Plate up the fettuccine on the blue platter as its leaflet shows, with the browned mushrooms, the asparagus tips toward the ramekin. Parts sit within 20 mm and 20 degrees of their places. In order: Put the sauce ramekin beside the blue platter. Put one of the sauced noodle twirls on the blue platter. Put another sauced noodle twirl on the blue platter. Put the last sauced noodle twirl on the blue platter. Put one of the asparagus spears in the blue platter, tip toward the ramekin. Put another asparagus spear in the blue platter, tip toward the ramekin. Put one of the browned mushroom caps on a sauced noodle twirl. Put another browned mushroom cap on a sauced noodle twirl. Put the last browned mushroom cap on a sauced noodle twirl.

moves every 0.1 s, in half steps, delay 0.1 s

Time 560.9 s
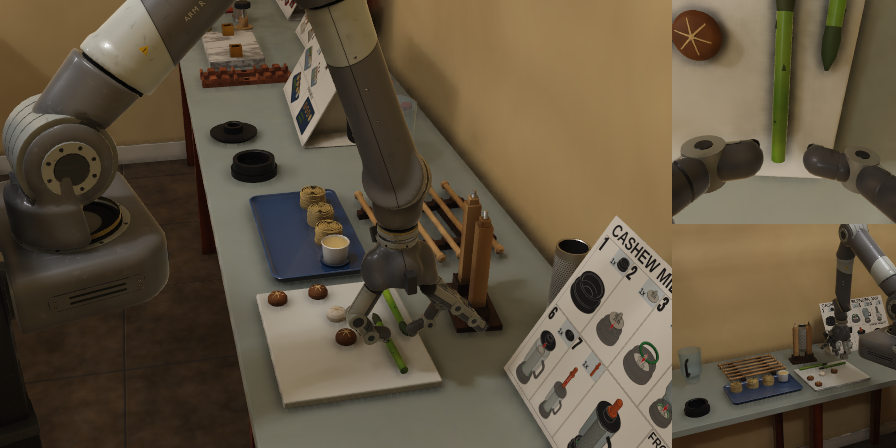C529 R522705523505600502596495526026t500474658i530622659m500523660r470625657e476546524

R500540500
R499542501
R500534500i500504496
R500524500
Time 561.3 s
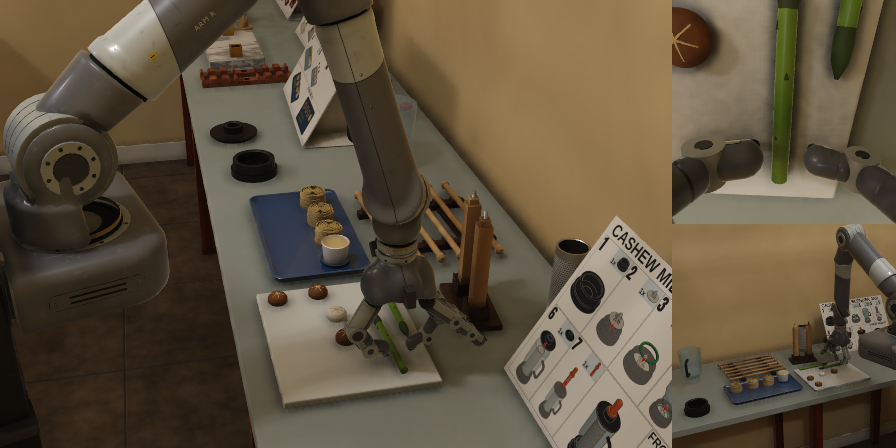C529 R522712524505600500596495526026t500474658i530622659m500523660r470625657e481552525

R500512500
hold
Rt500500501
Rt500504501i500502498m500496501
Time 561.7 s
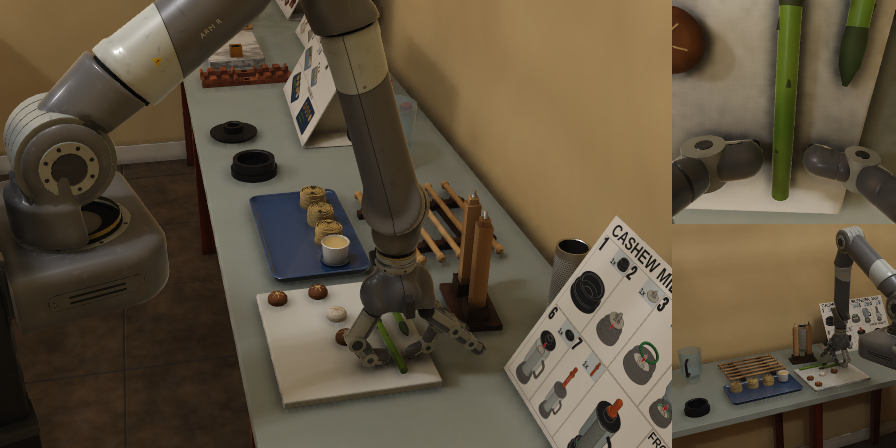C529 R522716523505600501596495527025t500474657i530622659m500523660r470625657e483554525

hold
Rt500504500m500495500
Rt500504500i500503497m500494499
hold
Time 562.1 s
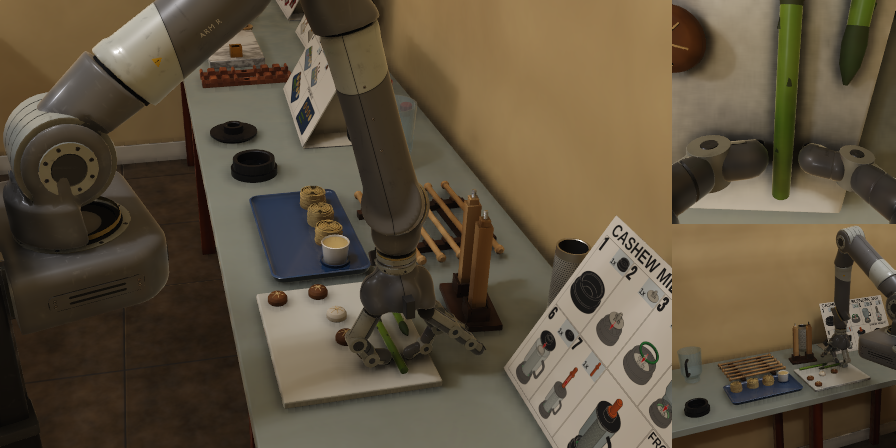C529 R522716523505600501596495526017t500478658i530621660m500519660r470625657e483554525

Rt500503500m500495500
Rt500503500i500504496m500495500
Rt500503500m500495500
Rt500499500m500499500
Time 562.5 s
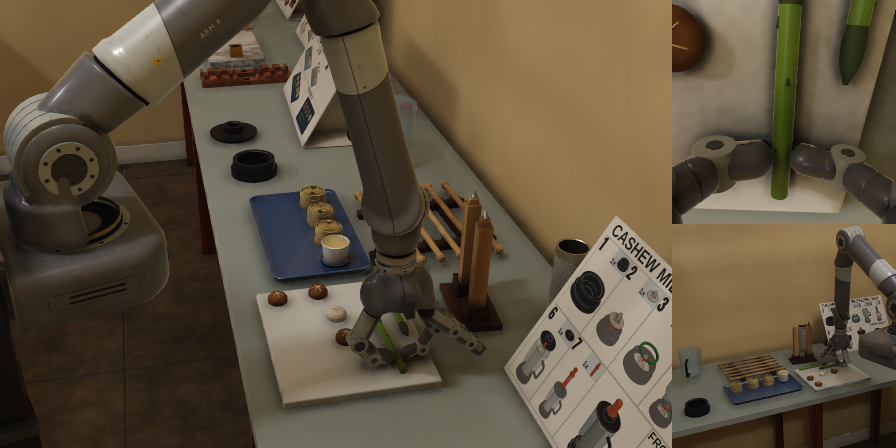C529 R522716523505600501596495526009t500481658i530620661m500513660r470625657e483554525

Rt500501499i500502498m500497498r500496504
Ri500499501r500493506
Rt500503499i500497502m500496498r500493506
Ri500497502r500493505
Ri500497502r500494505
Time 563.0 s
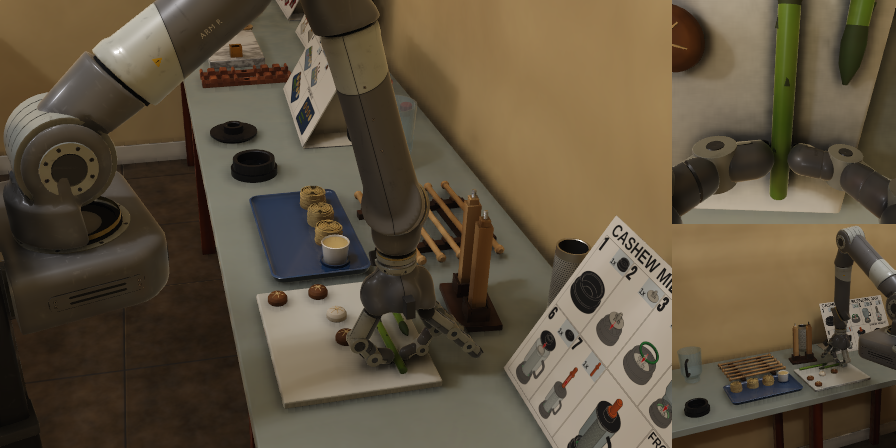C529 R522716523505600501596495526008t500481657i530618663m500513660r470619662e483554525

Ri500494504r500494504
R500498500i500493504r500495504
R500486500501502499500i500494504r500498501
R499470501503502500500i500494503r500498501
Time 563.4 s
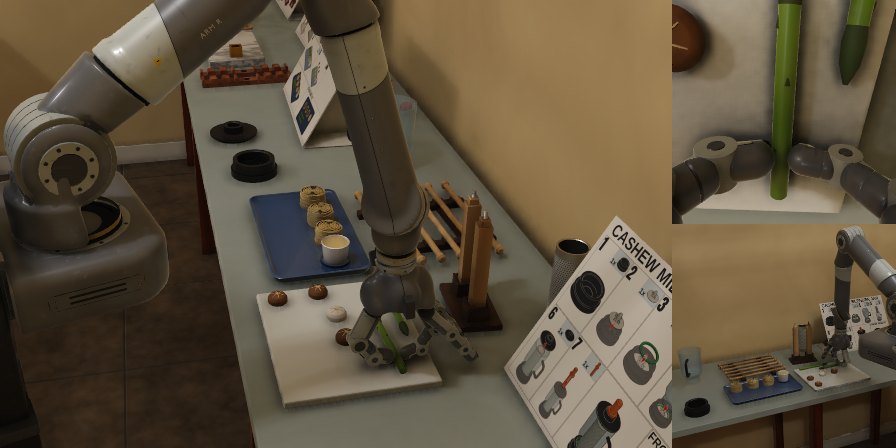C529 R522715523505600501596495526006t500482657i530610668m500512660r470612668e482553524

R497448506503498500500m500497499r500502499
R495432514500492500500
R484436540499478501500t500502499
R473452568499460501500
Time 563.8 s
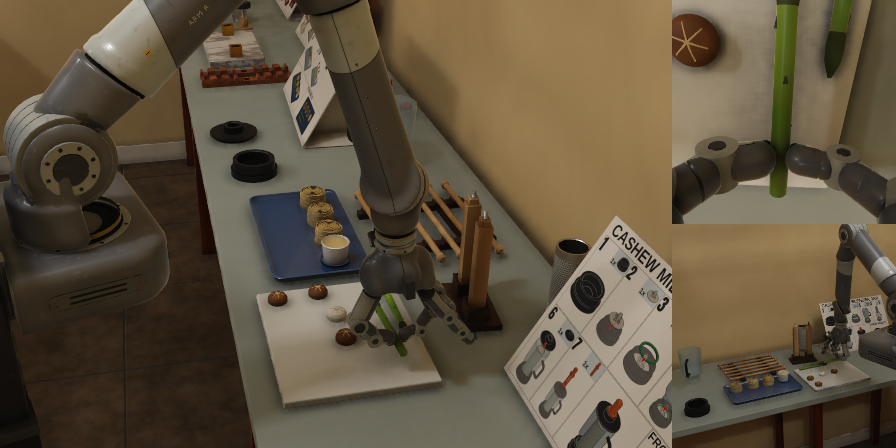C529 R521703526506600502595494530006t500482657i530605671m500511660r470610669e473544525

R467470585499444501500
R462484591499436501500
R462492591499432501500
R463496592499432501500
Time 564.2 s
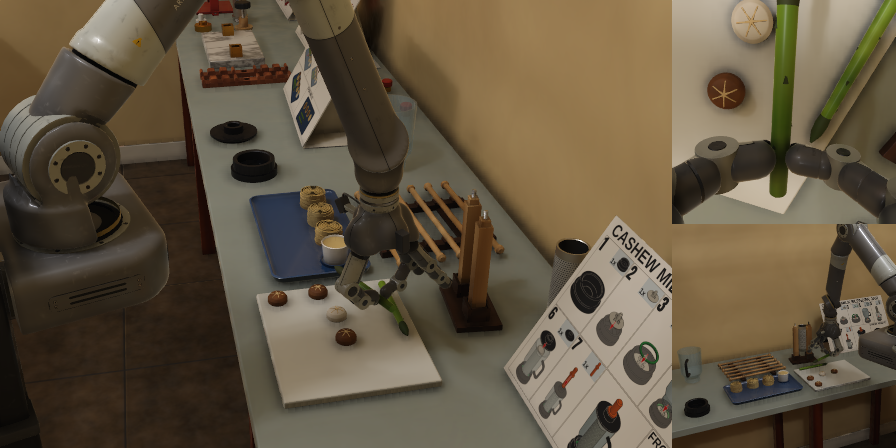C529 R513697544504600503573495568006t500482657i530605671m500511660r470612668e466541531

R463498592500432500500
R462500594500432500500e482508533
R462500591499432501500e482510536
R462500594499432501500
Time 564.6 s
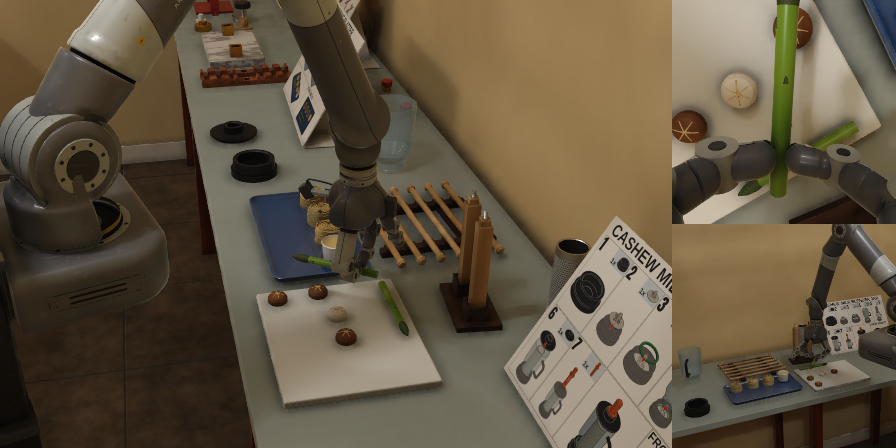C529 R505697565502600504529496596006t500482657i530605671m500511660r470612668e462542538

R463500592500434500500
R462500591500434500500
R462498591500432500500
R462498594500432500500
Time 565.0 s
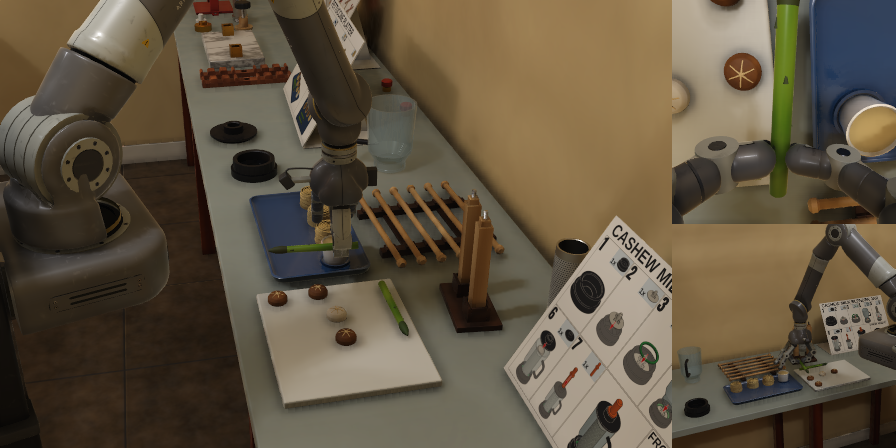C529 R496697585500600503477497597006t500482657i530605671m500511660r470612668e459545545

R463500592500434500500
R463500592501434499500
R462500591501432499500
R460500592500432497500
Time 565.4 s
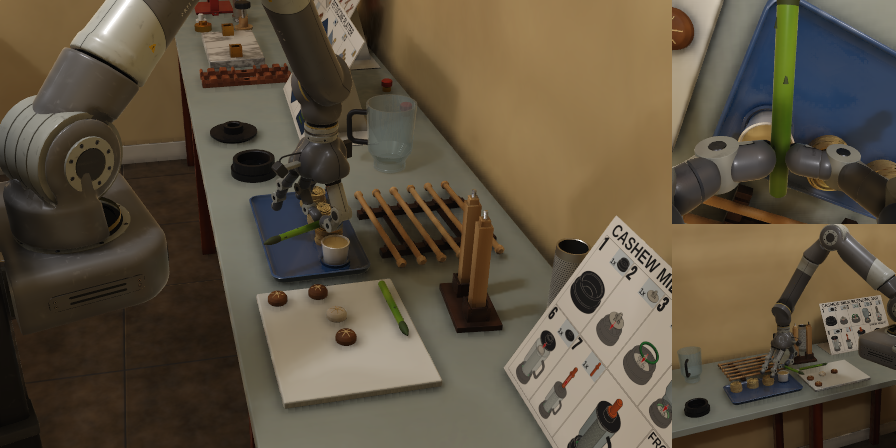C529 R488697606499600502432498573006t500482657i530605671m500511660r470612668e459551552

R463502592500432497500e488534541
R463502592500432500500
R460504592500434500500
R463508590501434499500
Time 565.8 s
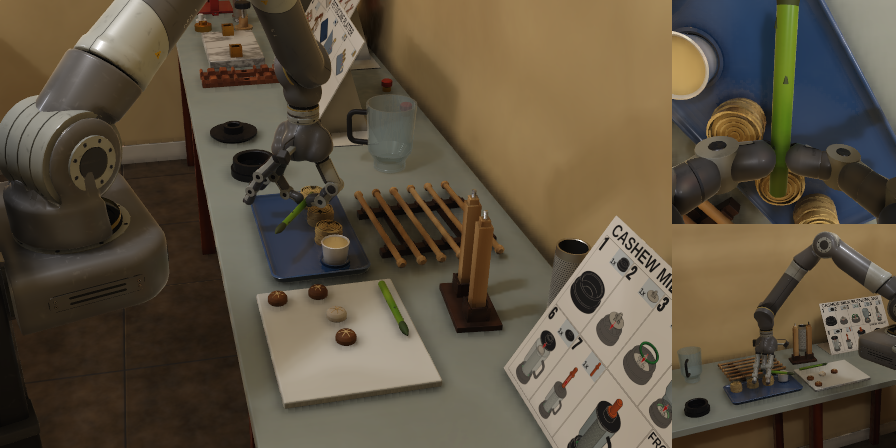C529 R480697624499600501406499534006t500482657i530605671m500511660r470612668e457557559

R464514585503438497500
R468518575503446497500
R479526550501464499500
R489528523501480499500
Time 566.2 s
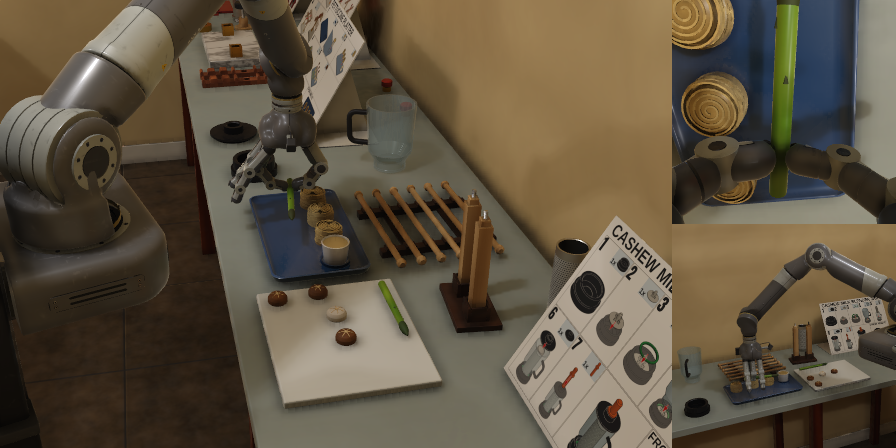C529 R472701644500600501401500484006t500482657i530605671m500511660r470612668e456571569

R497518506501490499500
hold
R500500500
hold
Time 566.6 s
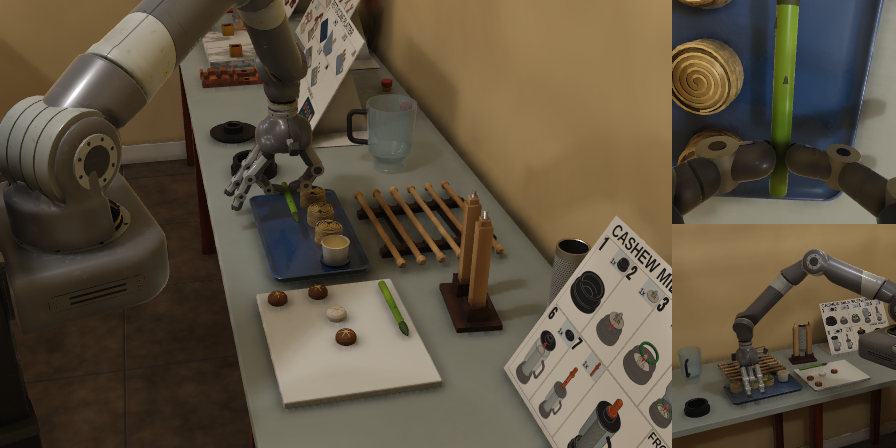C529 R471704645501600501403501478006t500482657i530605671m500511660r470612668e456572570

R500502500
R499512499499498501500
R497524497497496503500
R497534497499496501500
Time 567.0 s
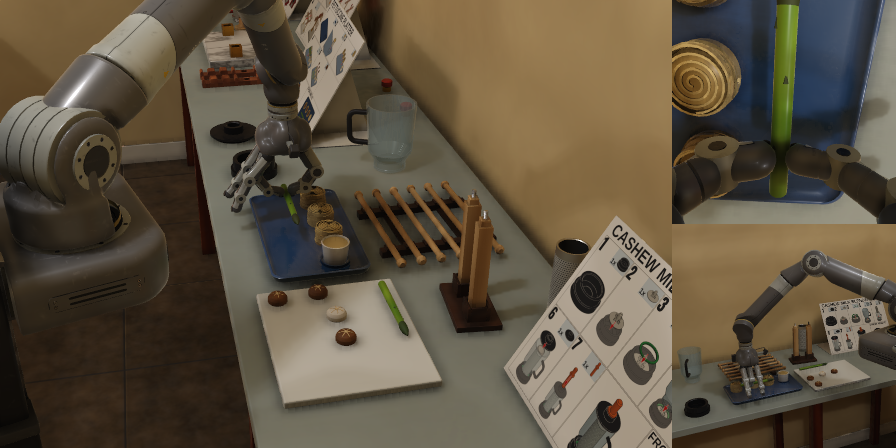C529 R471706645500600500403500477006t500482657i530605671m500511660r470612668e456573570

R499540499500496500500
R499536499
R500526500
R500518500
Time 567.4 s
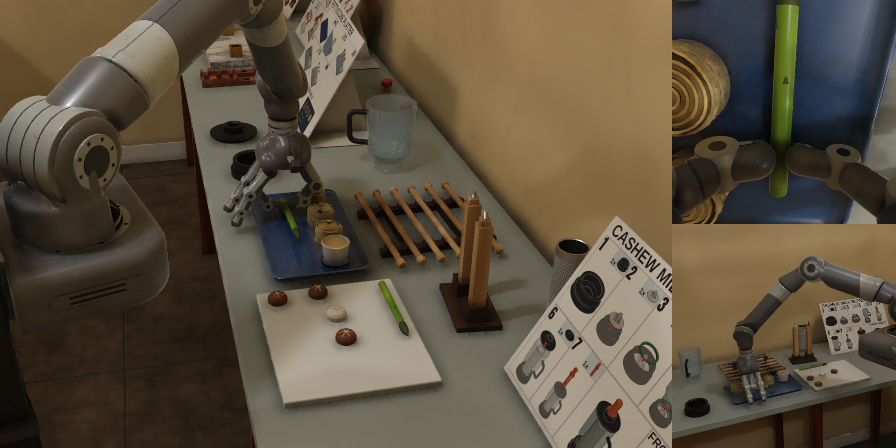C529 R471714645499600499403499475006t500482657i530605671m500511660r470612668e457579572

R500514500r500502499
R500508500t500501500m500499500r500501500
Rt500499500m500501500
R499500499t500497500m500502500r500499501
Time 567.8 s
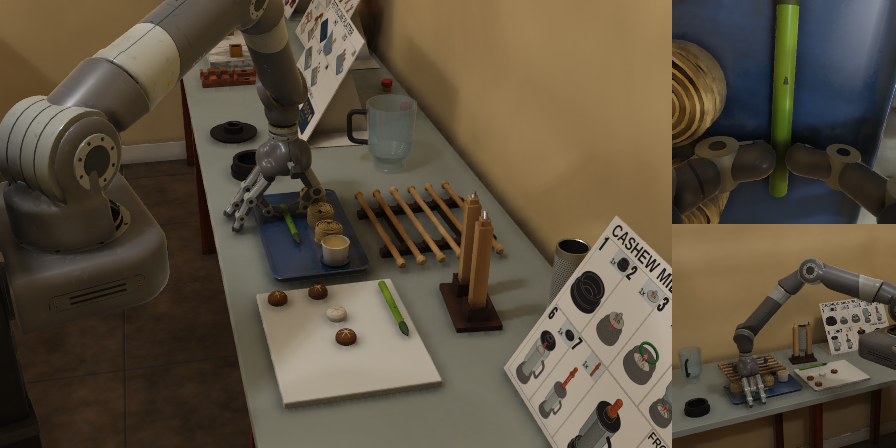C529 R471716645500600500403499475006t500482658i530605671m500511660r470612667e458581573

Rt500496500m500504500
Rt500496500m500504500
Rt500499500i500507496m500505500r500505496
Ri500513492r500509493
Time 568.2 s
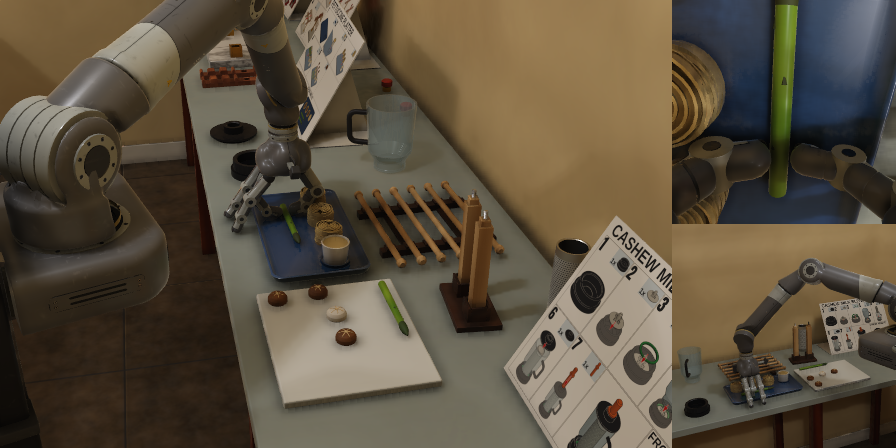C529 R470716645500600500403499475013t500478658i530605670m500515660r470611668e458581573

Ri500515490r500509493
Ri500511492r500508493
Ri500507494r500505495
Rr500504496
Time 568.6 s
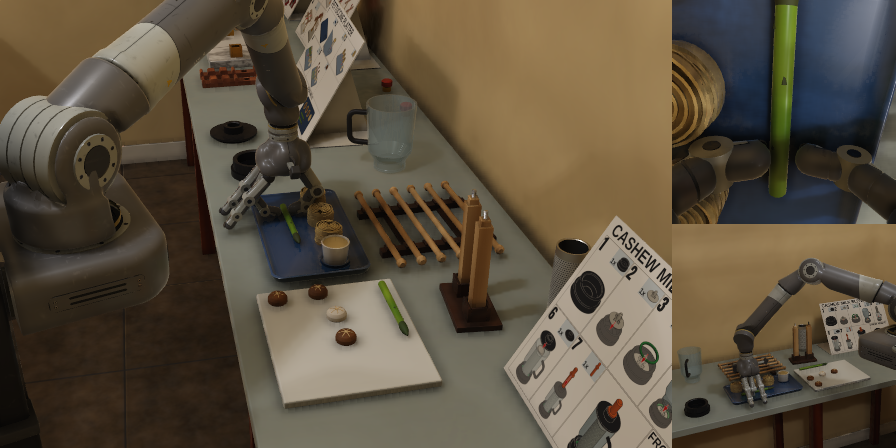C529 R470716645500600500403499475016t500479657i530622659m500518660r470620661e458581573

Ri500503498
hold
hold
R500484500
R501466499t500496500m500505500
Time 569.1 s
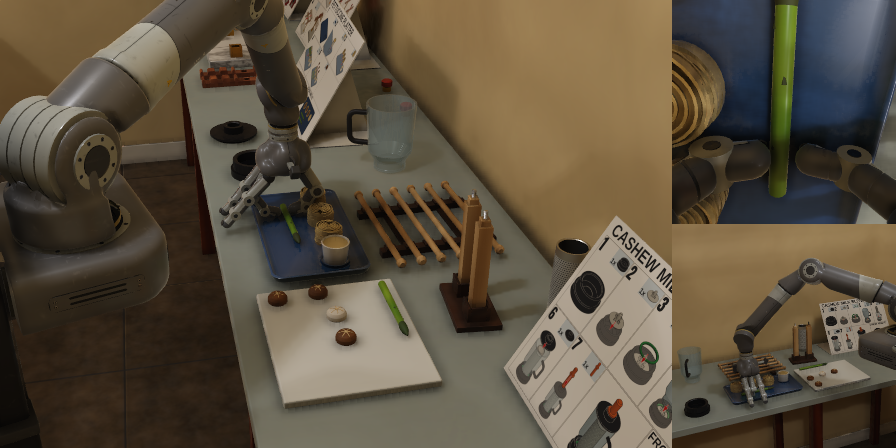C529 R470716645499600500403499475016t500479657i530625657m500518660r470620661e458581573

R507444490t500495500
R515432476
R532440447m500502500
R546458422
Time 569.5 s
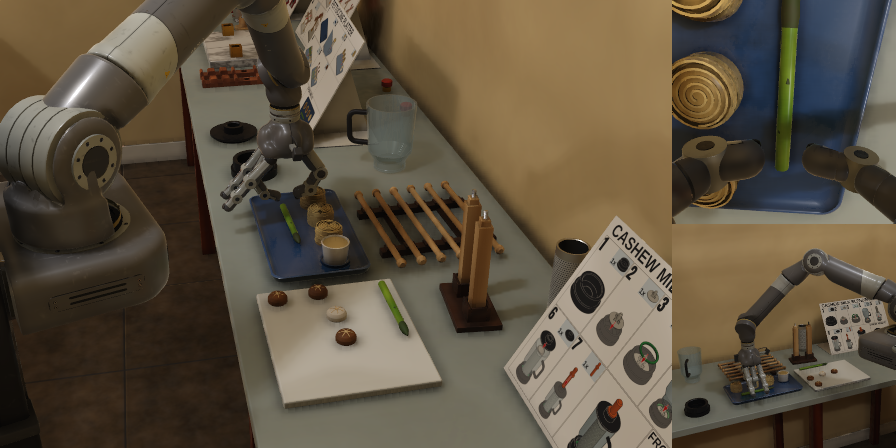C529 R473704641500600500403500474024t500475657i530625657m500523660r470620661e458572569

R555478409
R557492407497500503500
R555498406e533470449
R555500406500502503500e530472449
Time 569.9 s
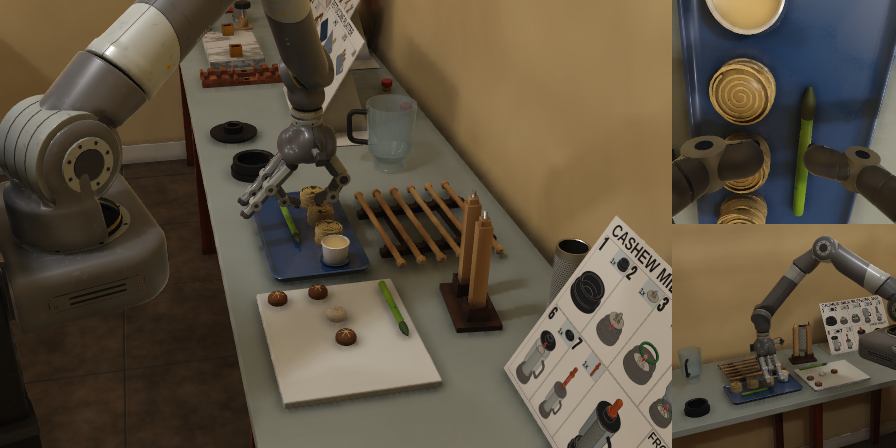C529 R485700622499600500403499475025t500474657i530625657m500523660r470620661e465561556

R555498406500502503500
R557500405
R558500406
R557500405497500503500
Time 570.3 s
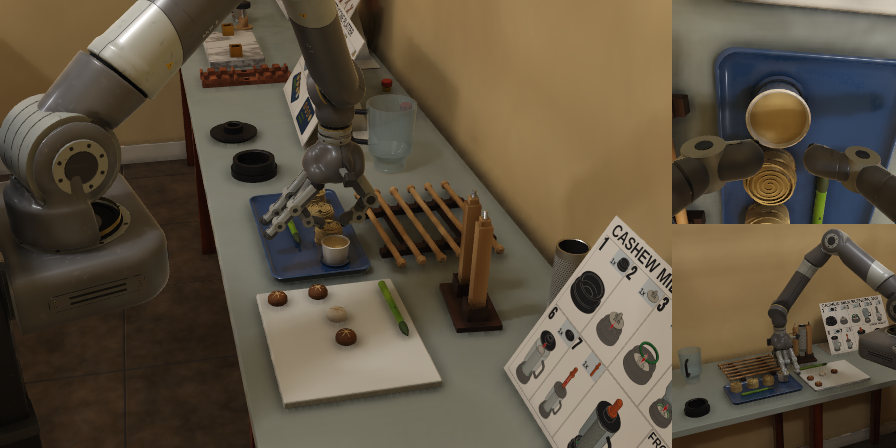C529 R499700598498600500403498475025t500474657i530625657m500523660r470620661e473554541

R557498405
R557500407
R555502406499502501500
R555502406
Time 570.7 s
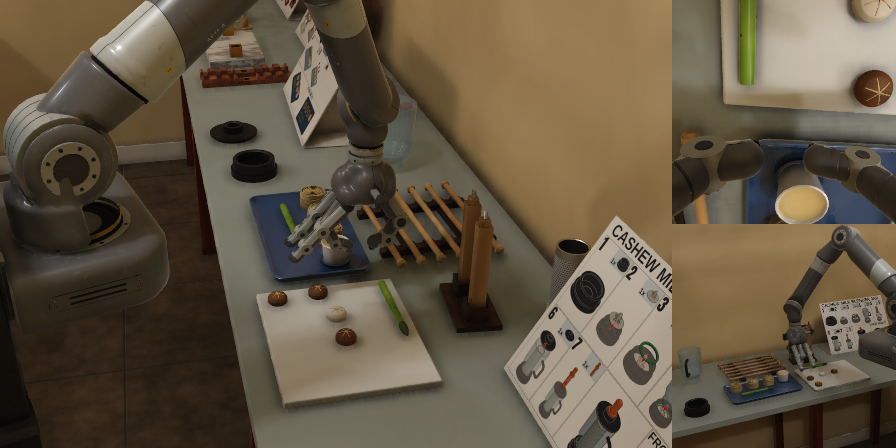C529 R511700577496600499403496476025t500474657i530625657m500523660r470620661e480552528

R554506410
R547510423499500501500
R532520447
R517524472e513514496
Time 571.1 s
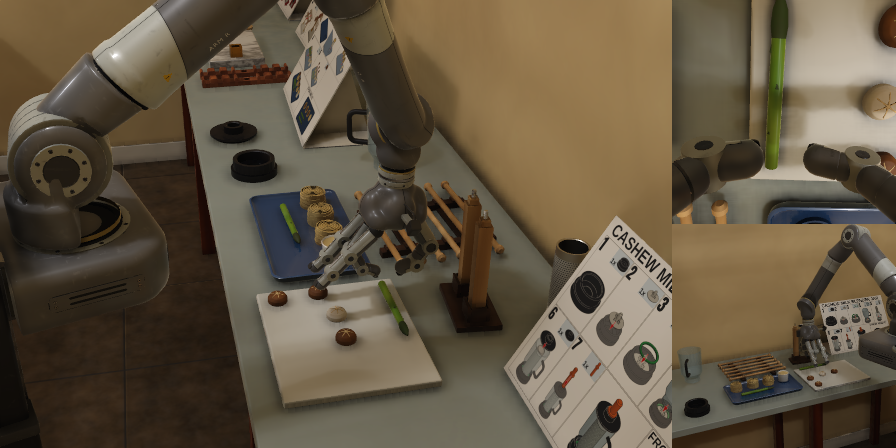C529 R521702561495600499403495476026t500474657i530625657m500523660r470620661e485554517

R506516489e504510504
R500504500500500500500e500504503
Re500500503
hold
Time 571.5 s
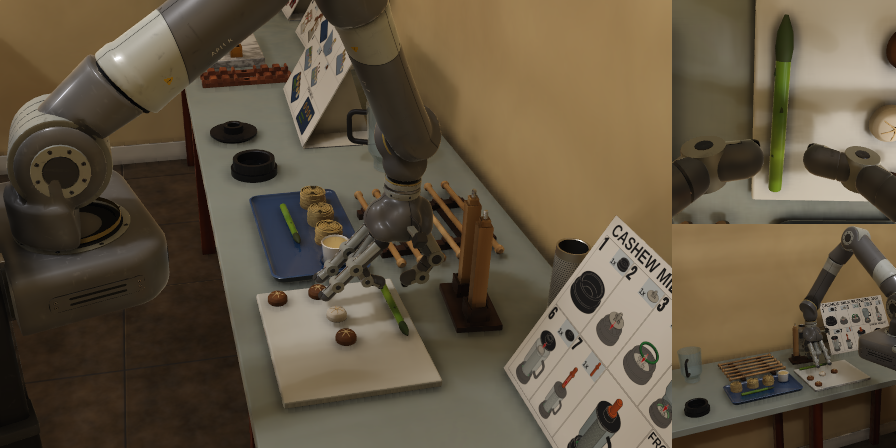C529 R521704560495600499403495476026t500474657i530625657m500523660r470620661e486555518

R500504500
R500516503500502500500
R500528503
R500538503500502500500
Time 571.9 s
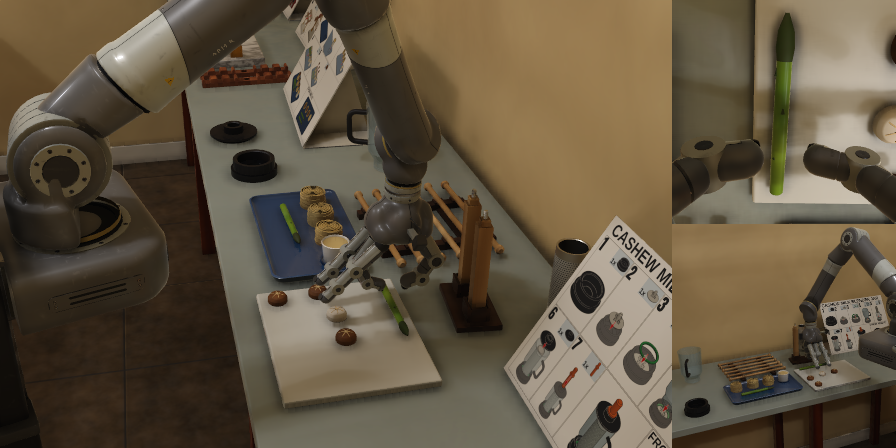C529 R522707560495600499403495477026t500474657i530625657m500523660r470620661e488557519

R499542501
R499536501
R500524500
R500512500
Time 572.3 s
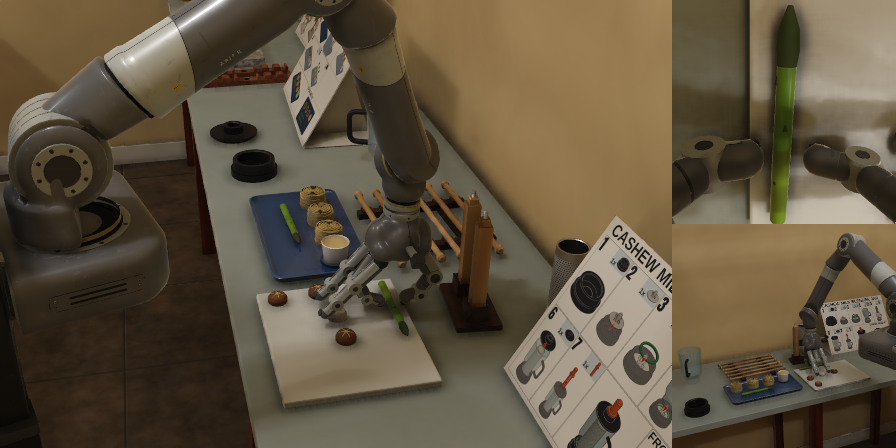C529 R522715560495600499403494477026t500474657i530625657m500523660r470620661e490562521

hold
hold
Rt500505501m500496500
Rt500506500m500495500
Rt500505500m500495500
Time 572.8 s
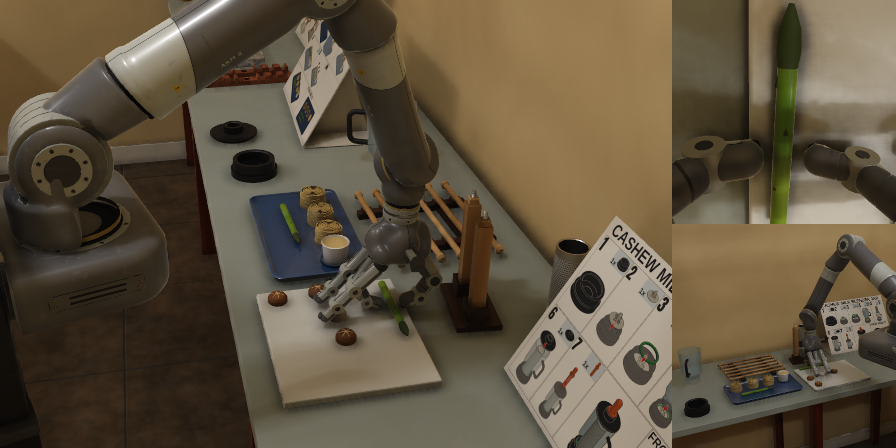C529 R522716560495600499403495477022t500476658i530625657m500521660r470620661e490563522

Rt500504500m500495500
Rm500495500
Rt500503500m500495500
Rt500503500m500495500
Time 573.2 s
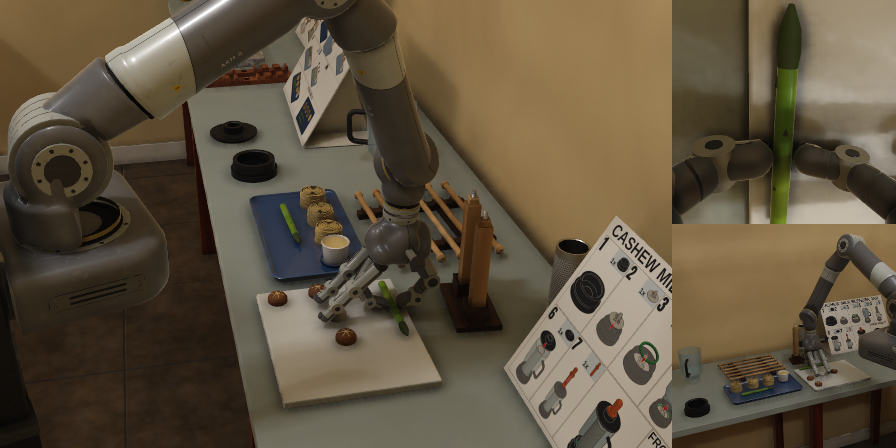C529 R522716560495600499403495477012t500480658i530625657m500516660r470620661e490563522

Rt500504500m500495500
Rt500500499i500499501m500498499r500504496
Rt500501498i500495504m500497497r500501499
Ri500493506r500498502
Rt500503499i500493506m500495498r500497502
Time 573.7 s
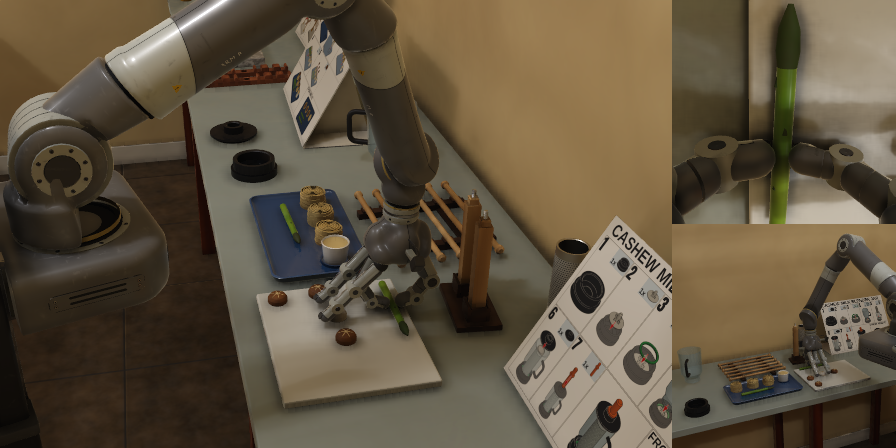C529 R521715560495600499403495477008t500482658i530623658m500513660r470619662e490563522

Ri500492506m500496499r500497502
hold
Rm500497499r500494504
Ri500495503r500494504
